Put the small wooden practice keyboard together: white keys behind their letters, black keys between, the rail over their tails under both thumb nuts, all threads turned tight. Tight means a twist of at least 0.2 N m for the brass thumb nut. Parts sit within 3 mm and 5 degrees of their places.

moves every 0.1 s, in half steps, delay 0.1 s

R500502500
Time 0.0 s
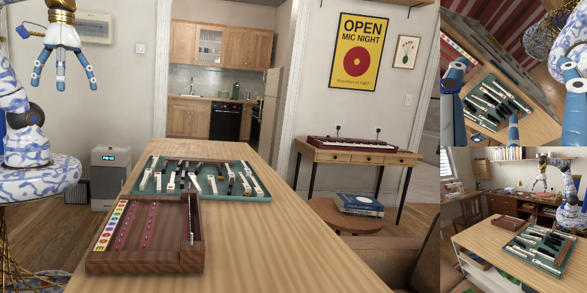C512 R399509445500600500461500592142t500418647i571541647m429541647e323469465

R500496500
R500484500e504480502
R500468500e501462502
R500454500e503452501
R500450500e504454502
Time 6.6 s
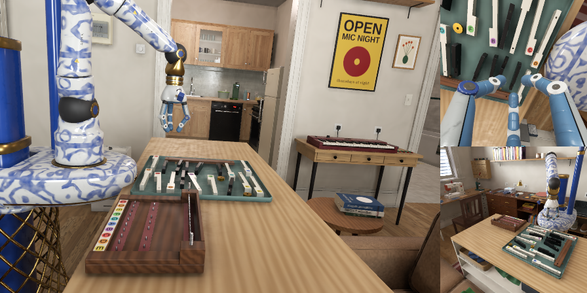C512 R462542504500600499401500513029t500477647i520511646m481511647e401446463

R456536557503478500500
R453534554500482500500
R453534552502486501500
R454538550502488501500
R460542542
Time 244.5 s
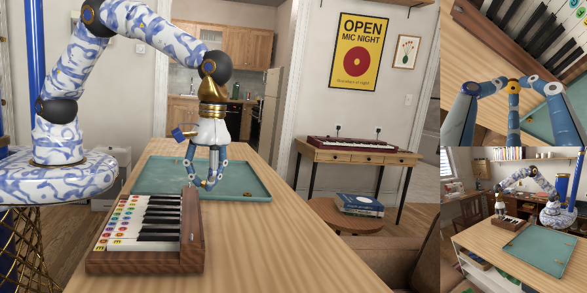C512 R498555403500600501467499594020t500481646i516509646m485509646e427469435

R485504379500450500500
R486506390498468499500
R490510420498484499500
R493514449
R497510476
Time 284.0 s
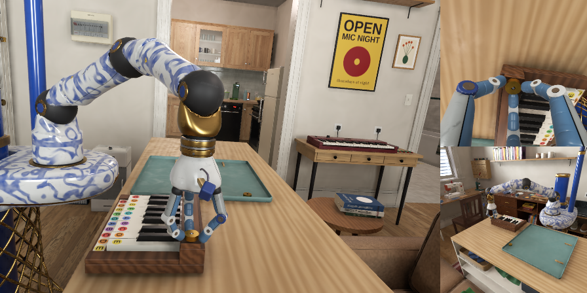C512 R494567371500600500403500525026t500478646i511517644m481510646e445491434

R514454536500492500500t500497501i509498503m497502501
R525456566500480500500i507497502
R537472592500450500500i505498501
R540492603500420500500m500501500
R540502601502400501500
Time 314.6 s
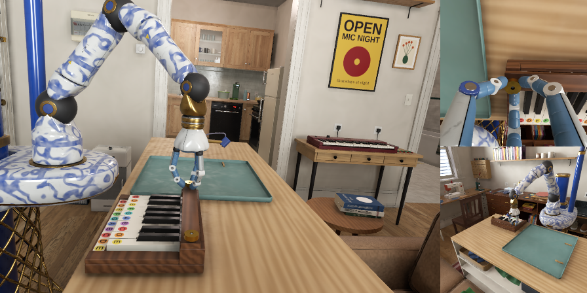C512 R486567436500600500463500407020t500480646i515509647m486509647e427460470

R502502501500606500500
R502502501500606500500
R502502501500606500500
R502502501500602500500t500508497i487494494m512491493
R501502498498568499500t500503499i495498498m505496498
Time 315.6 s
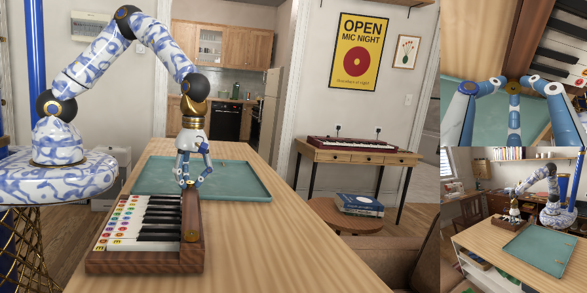C512 R486567436500600500401500510025t500479646i517511647m484511647e431463478

R500502500500396500500t500499500
R500502500500392500500t500501500
R500502500500392500500i501500500
R500502500500392500500t500500501i502501500m497501500
R500502500499392502500
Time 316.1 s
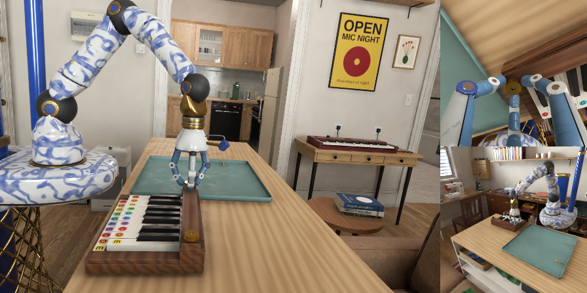C512 R486567436500600500430500428028t500478646i519512646m482512646e428461472

R500502500499392502500m498500500
R500502500500394500500t500499500i501500500
R500502500502392501500
R500502500502392501500
R500502500500392500500
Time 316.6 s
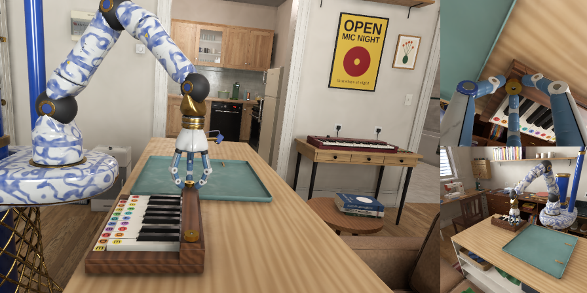C512 R486567436500600500522500402032t500476646i521512646m480512646e425459465

R500502500500394500500
R500502500500392500500
R500502500500392500500
R500502500500392500500
R500502500500392500500
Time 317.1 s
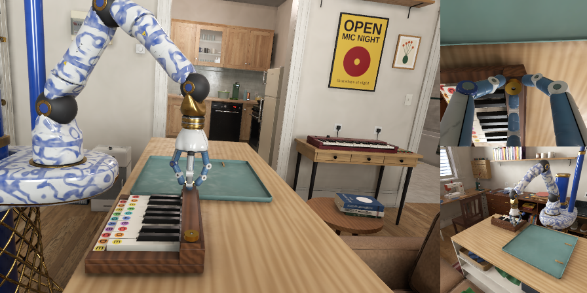C512 R486567436501600500593499464032t500476646i521512646m480512646e423458459

R500502500499392502500
R500502500499392502500
R500504500500392500500
R500504500500392500500
R500502500500394500500
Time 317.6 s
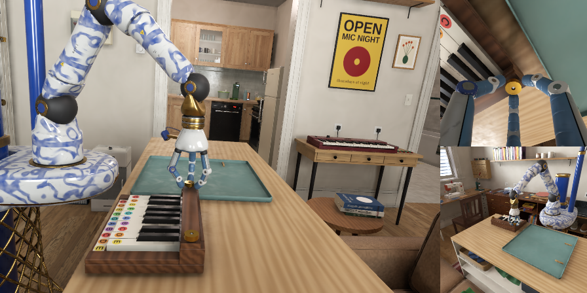C512 R486567436501600500581499559032t500476646i521512646m479512646e421458454

R500502500500394500500
R500502500499392502500
R500502500499392502500
R500502500500392500500
R500502500500392500500
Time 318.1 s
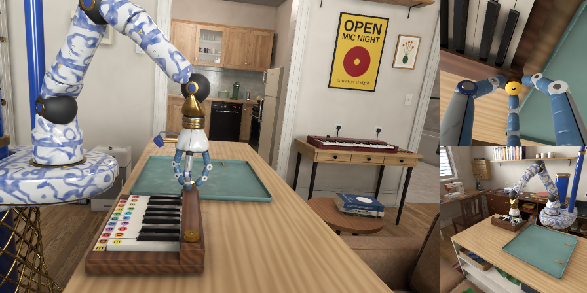C512 R486567436500600500496500600032t500476646i521512646m479512646e420459448

R499502502500392500500t500502500i498499500m501499500
R499502502500392500500t500503499i496498499m504498499
R500502500500398500500t500501500i499499500m501499500
R500502500500432500500t500502499i497498499m503498499
R500504500500472500500t500499501i501500501m499500501
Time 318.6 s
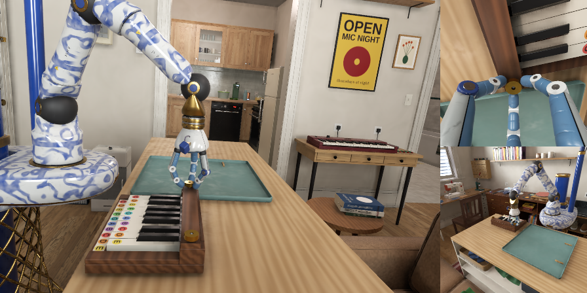C512 R486567436500600500415500552027t500478646i519511646m482511646e418460442

hold
Rt500499501
Rt500502500i498499500m502499500
R500500500500502500500t500506500i495498500m505497500
R498498499
R498498499498504499500t500505500i499500500m503499500
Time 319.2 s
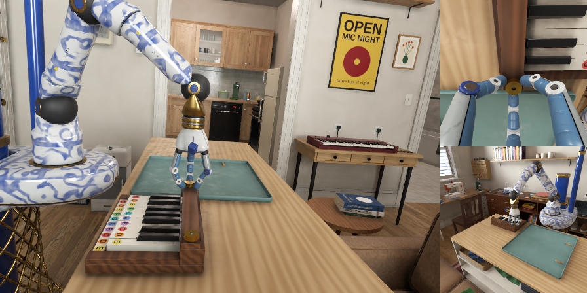C512 R486567436500600500409500541027t500479647i519510647m482510647e418461441

R500500500498508499500t500504498i494497497m506497497
R500502500500520500500t500508496i490494495m511494494
R498502499500534500500t500509495i488493494m512493493
R498500499500562500500
R498500499500590500500m512493494
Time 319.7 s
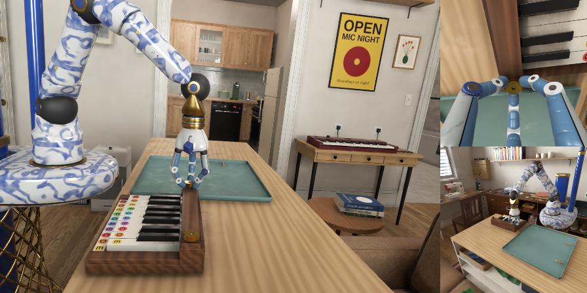C512 R486567436500600500416500554021t500482647i516509647m484510647e418460442

R500500500500604500500t500510495i487493493m513492493
R498500499500606500500t500511495i486492493m515491492
R498500499501608498500t500512494i485492492m515491491
R498500499500606500500
R498500499500606500500
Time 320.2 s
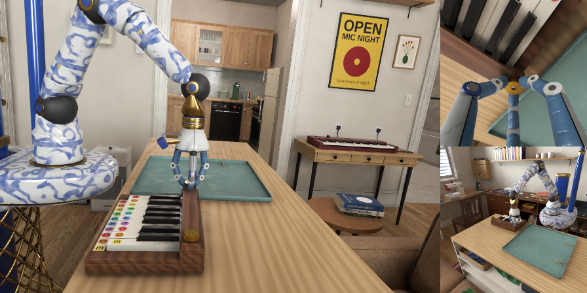C512 R486567436500600500491500600021t500482646i516509647m484509647e420459448

R498500499500608500500
R498500499498606499500
R498500499500606500500
R500498500500608500500
R500500500500608500500
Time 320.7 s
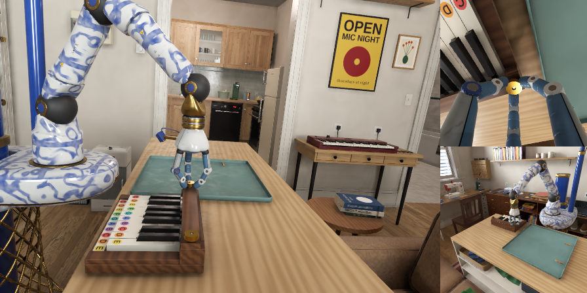C512 R486567436500600500577500564020t500482646i516509647m484509646e422459454

R499500502500606500500
R499498502500608500500
R498500499500608500500
R500500500498606499500
R500498500498606499500
